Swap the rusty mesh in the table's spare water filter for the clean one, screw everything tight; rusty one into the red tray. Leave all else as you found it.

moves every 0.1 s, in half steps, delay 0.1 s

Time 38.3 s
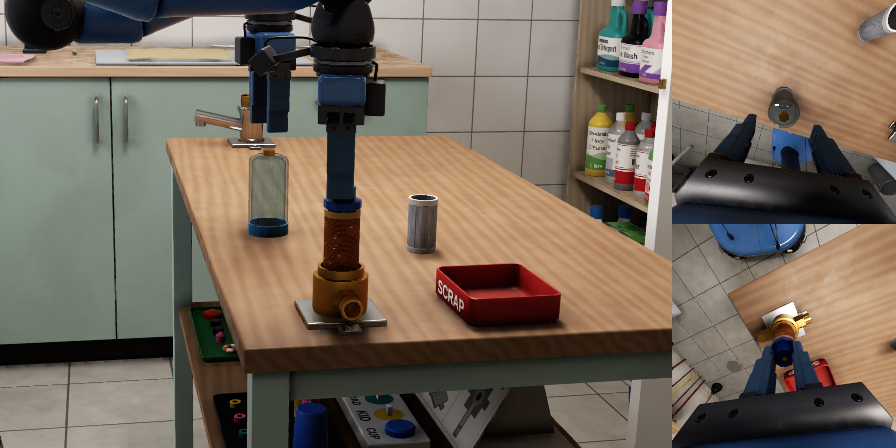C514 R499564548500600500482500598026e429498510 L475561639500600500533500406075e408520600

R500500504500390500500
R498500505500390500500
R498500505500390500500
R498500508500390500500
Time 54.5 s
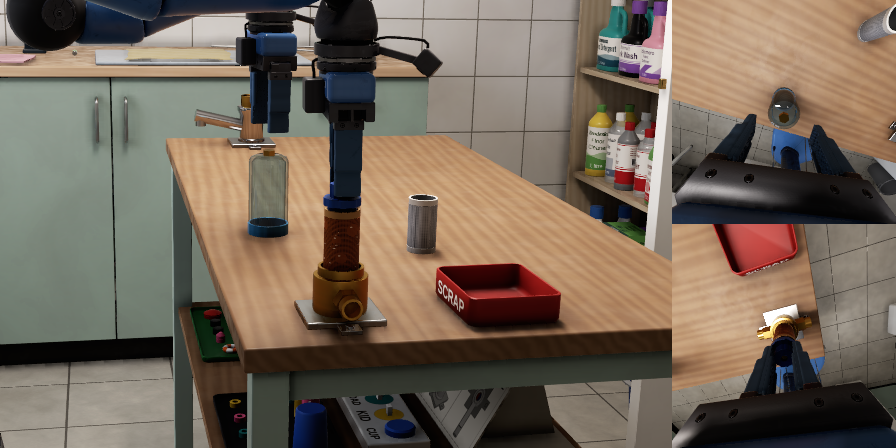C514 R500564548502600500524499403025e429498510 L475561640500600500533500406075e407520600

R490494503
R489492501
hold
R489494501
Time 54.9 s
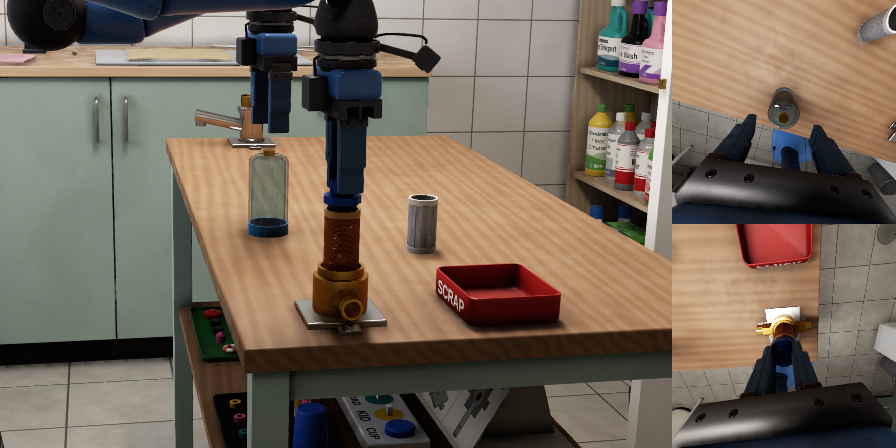C514 R500563548501600500531499405025e429498510 L475561640500600500533500406075e407520600

hold
hold
hold
R489488501 L499498487498504497500
R489476501 L501498469496508493500
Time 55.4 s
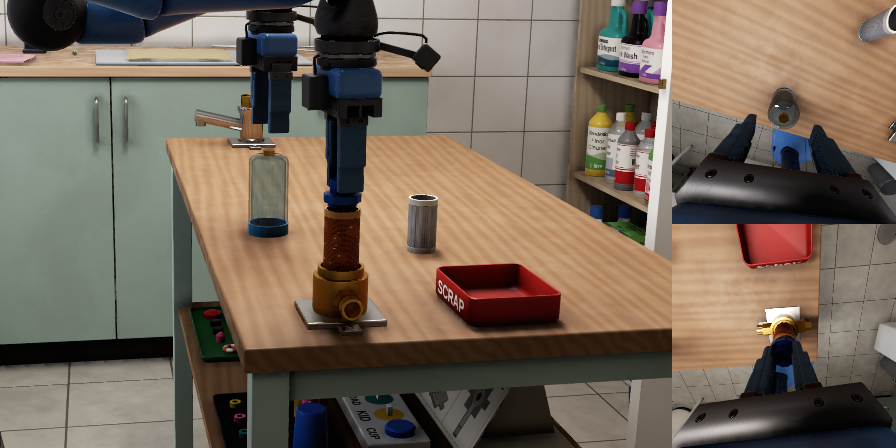C514 R500563548501600500531499405025e429498510 L475561639500600500533500406075e407520600

R487466498 L506498441495516487500
R487460489501504502500 L510498416492524482497
R483466462501508502500 L514496403493528479500
R478478432501514502500 L516496394492528477500
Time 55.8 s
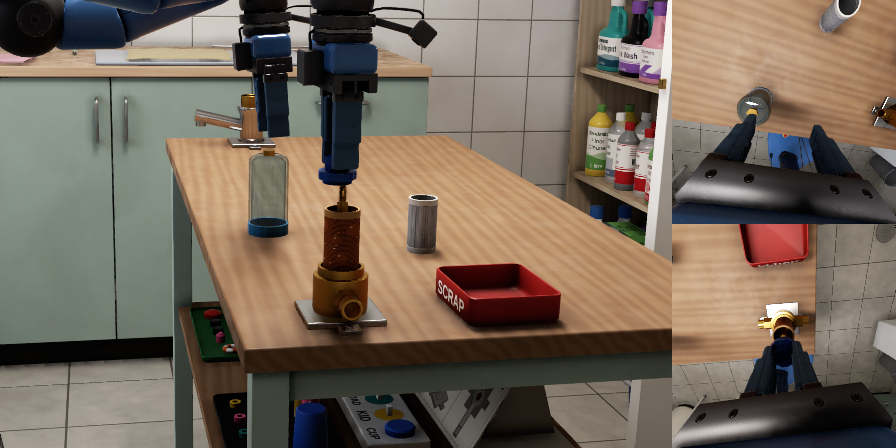C514 R498555545501600500528500404025e427501508 L478561622512599494516492402075e400522593

R470490407500520500500 L517498392492530474500
R466496388498524501500 L518498393492530474500
R463500383498524501500 L519498395494528473500
R462500381500524500500 L519498395496528472500
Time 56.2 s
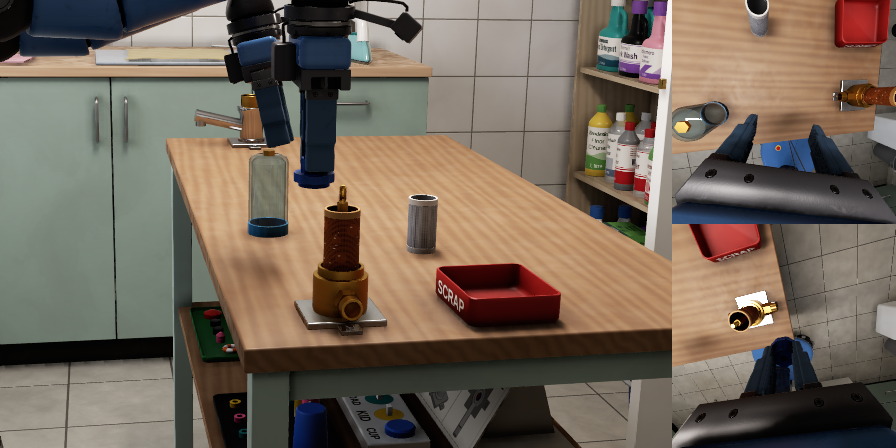C514 R492553525500600500514500401025e420509498 L481561601526595486495487401072e392523589

R461500382500526500500 L516496394496528472500
R461500382498526501500 L517496396498528471497
R464502385498524501500 L519496395498528471500
R468502394498522501500 L519496395499526470496
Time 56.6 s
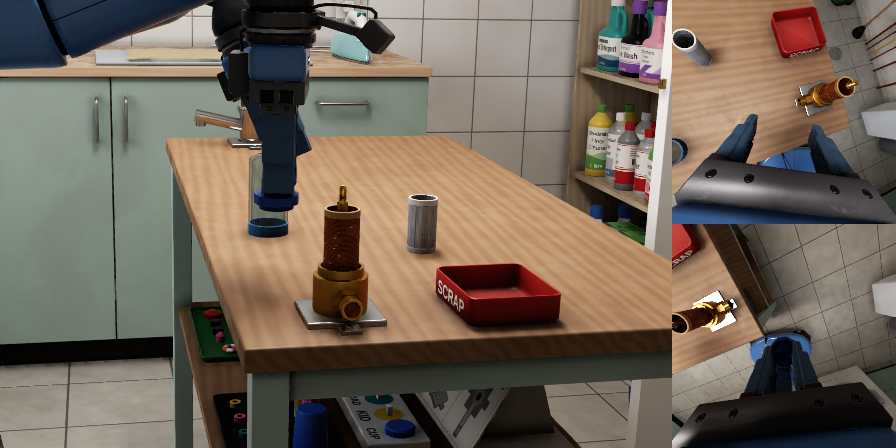C514 R483553499501600501495501400025e409516487 L485560578542588477471489405072e383523587

R476502422498516501500 L517496401502524471500
R486500451498510501500 L515498409501522474500
R494500478 L513498433500516479500
R499500494500502500500 L509498458499510487500
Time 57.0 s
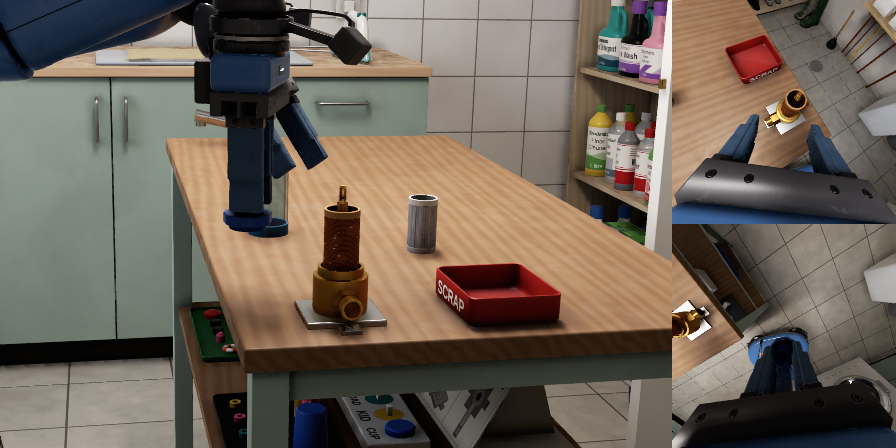C514 R479553483500600500485500401025e403519481 L489559556555578470453499412068e379523588

L504498482
hold
L500500500
hold
hold
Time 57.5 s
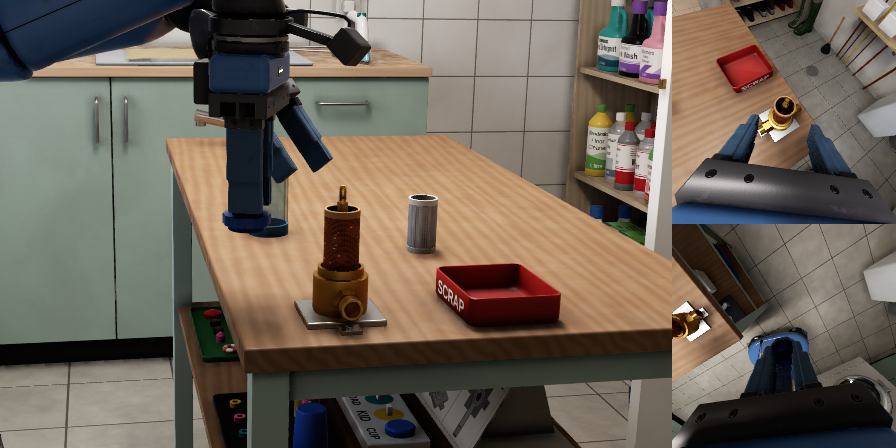C514 R479553483500600500484500401025e403519481 L490559553556577468451500413068e379523588

hold
L502500499
hold
L502500499
hold
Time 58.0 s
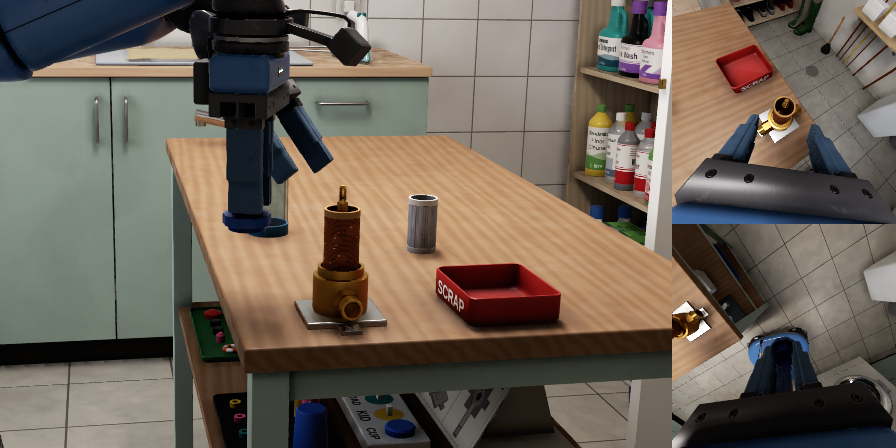C514 R479554483500600500484500401025e403519481 L490559553556577468451500413068e379523588

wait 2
L505508497
L514518492502500499497
L526532485
L537546479
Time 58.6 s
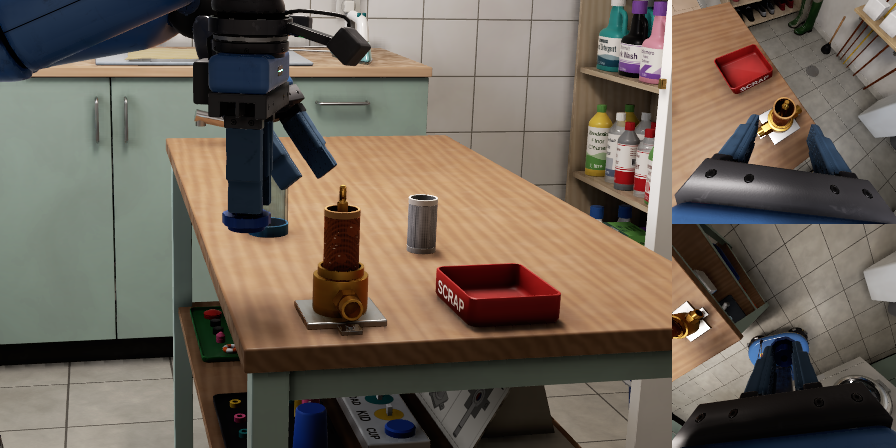C514 R479553483500600500484500401025e403519481 L492562552556577469451500413068e382523588

L540550477
L538550478
L531542482
L524534486
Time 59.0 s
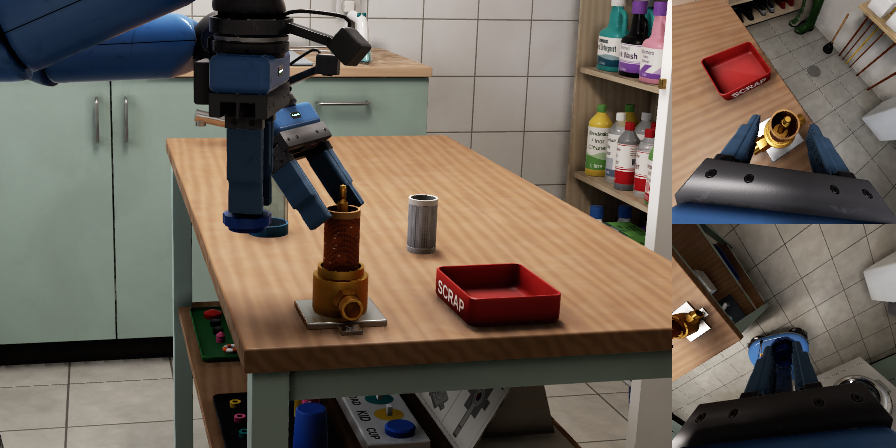C514 R479554483500600500484500401025e403519481 L500572548556577469451500413065e390523586

R498498501 L516522491
L509512495
L505504497
hold
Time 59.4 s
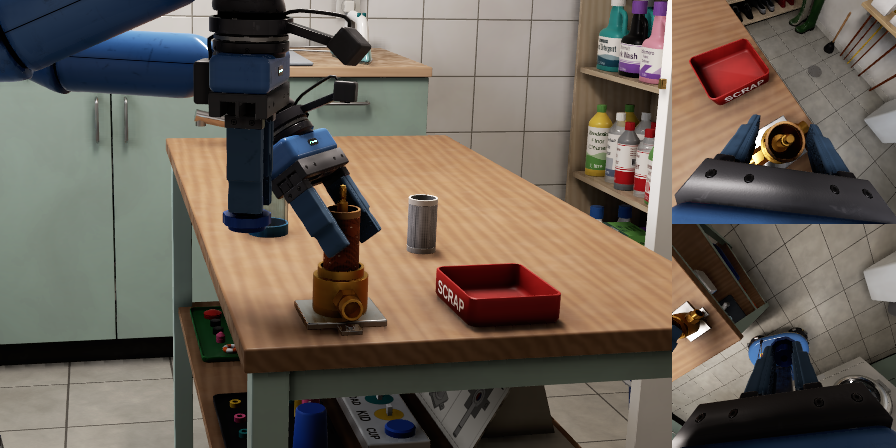C514 R479553483500600500484500401025e403519481 L504578545556577469451500413065e395523585

hold
L498500501500500500475
hold
hold
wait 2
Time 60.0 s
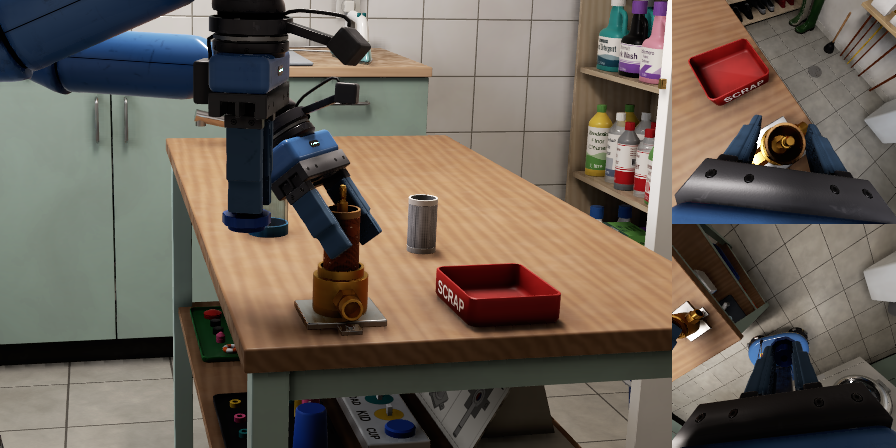C514 R479553483500600500484500401025e403519481 L504578545556577469451500413046e395523584

hold
hold
L500500500500500500496
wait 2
L500488500
L500470500
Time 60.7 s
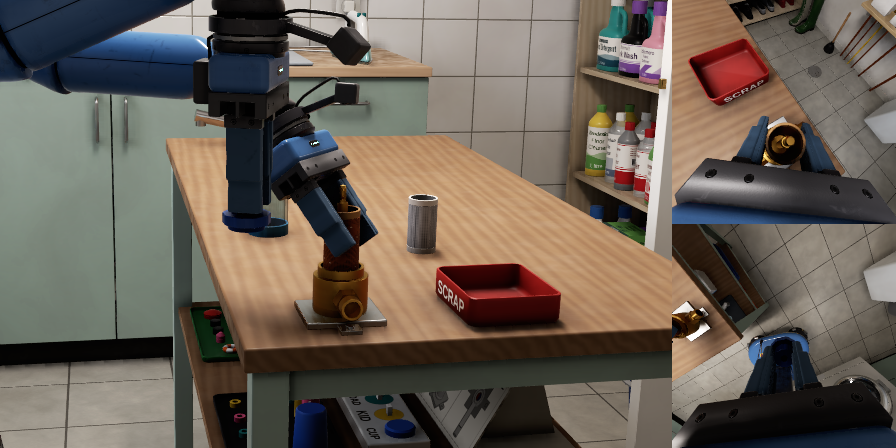C514 R479553483500600500484500401025e403519481 L504577545556576469451500413043e395523584

L499446498
L499426498
L500414500
L503414501
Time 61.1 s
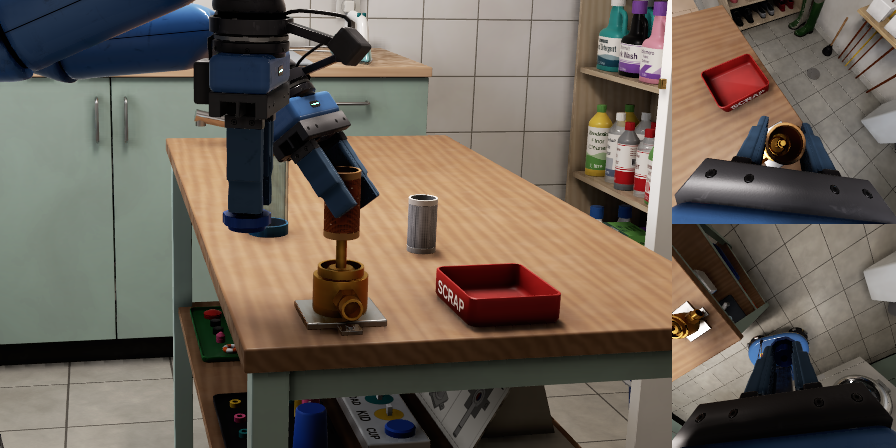C514 R479553483500600500484500401025e403519481 L504565545556577469451500413043e394523585

L515426503500498500500
L533442506
L564464512500496500500
L591484518500494500500
